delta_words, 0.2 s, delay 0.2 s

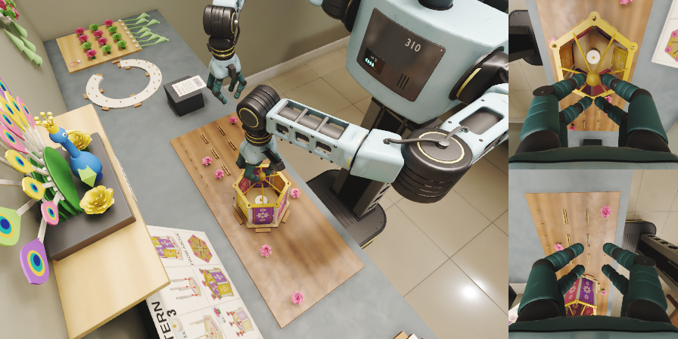R -83 579 668, 0 100 0, 85 0 53, 25, tips 19 -20 131, 19 21 131, -19 21 131, -19 -21 131. L 9 606 406, 0 100 1, -84 1 -54, 19, tips 19 18 131, 19 -18 131, -19 -9 128, -19 9 128. Base. Camera 789, 0 83 56, 100 0 0

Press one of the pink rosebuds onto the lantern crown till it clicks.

R right 0 open 1t500500500i500500500m500501500r500499500 L up 7 away 1 open 12t500506500i500493500m500486502r500514502
